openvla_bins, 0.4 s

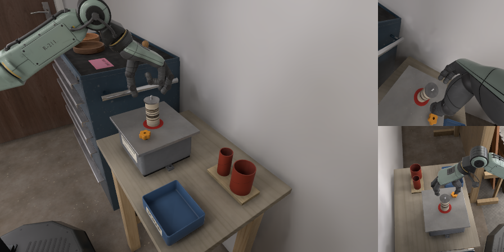R -127 -115 732, -3 82 57, 90 -22 37, 70, tips 19 11 148, 31 100 150, 8 101 150, -13 48 79. Camera 593, 3 -82 -57

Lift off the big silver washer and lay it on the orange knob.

129 145 152 128 128 128 156 128 128 128 128 128 128 128 128 128 128 128 128
